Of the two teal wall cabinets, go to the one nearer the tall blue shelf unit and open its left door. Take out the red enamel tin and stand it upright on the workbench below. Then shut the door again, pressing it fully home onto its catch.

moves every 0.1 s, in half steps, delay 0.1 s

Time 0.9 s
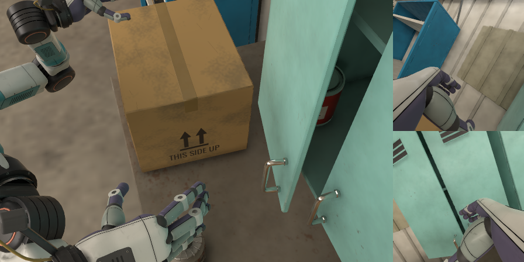C552 R482619318523539589596478485093t515490622i521603619m504605623r487605619l472601598e449683250 L455634445596526493486525404063t515492622i521414623m504414623r488413620l472411604e385701462

L550534414495498497500t500494500m500510500r500511500l500508502e524452505
L553540419497502493500t500495500m500505500r500505500l500508502e520464502
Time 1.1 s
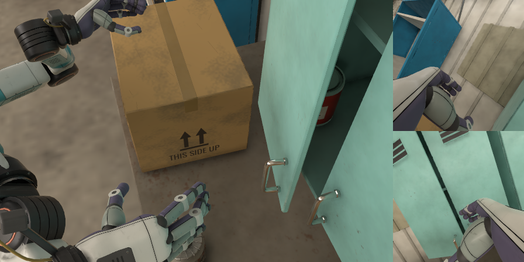C552 R481618318523539589596478485093t515490622i521603619m504605623r487605619l472601598e449683250 L461637435597525495489523403052t515487622i521420623m504421623r488420620l472416606e389695462

L555544421500506492500t500495500i500505500m500503500r500504500l500503501e528494483
L557544422500512488500t500499500i500501500l500502500e529524467
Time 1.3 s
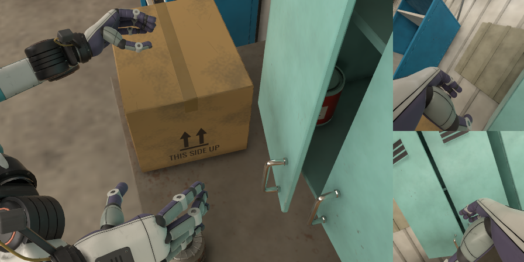C552 R481618318523539589596478485093t515490622i521603619m504605623r487605619l472601598e449683250 L467642427597522494489523403046t515484622i521422623m504424623r488424620l472421607e391691462

L556548424501516486500t500494498i500507499m500505499l500502500e522542464
L556550426501518484500t500503500i500501500m500501500e515544466
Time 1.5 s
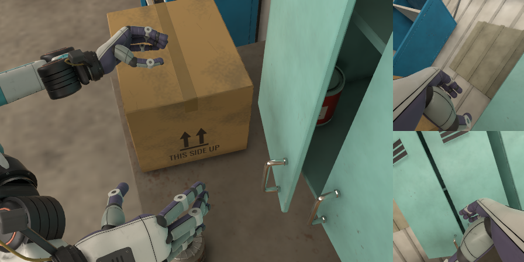C552 R482618318523539589596478485093t515490622i521603619m504605623r487605619l472601598e449683250 L474647418598517489485524404043t515482622i521424623m504425623r488425620l472421607e395693459

L557550430503522484500t500499500i500501500e506544471
L559550430503524484500t500497500i500499500m500499500e501542474
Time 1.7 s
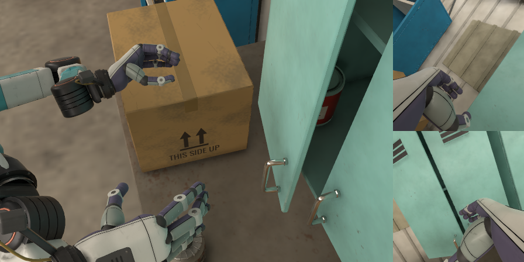C552 R481618318523539589596478485093t515490622i521603619m504605623r487605619l472601598e449683250 L480652409598511483480526405039t515481622i521427623m504427623r488425620l472423607e397698455

L561548433501528486500t501481496i500508499m500504499e501534476
L560546435500532490500t500499500i500500501m500499500e502528480
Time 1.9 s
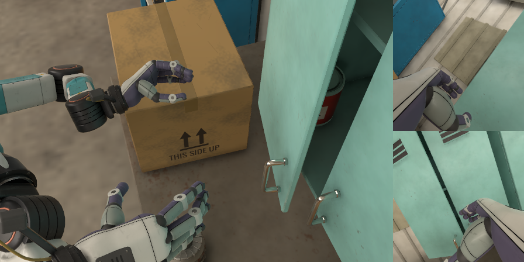C552 R481618318523539589596478485093t515490622i521603619m504605623r487605619l472601598e449683250 L487658401596506474473528408038t515480622i521426623m504426623r488425620l472423607e397702452

L559540441499532496500t500502501i500499501l501503501e505516485
L558534446498534502500e511500488
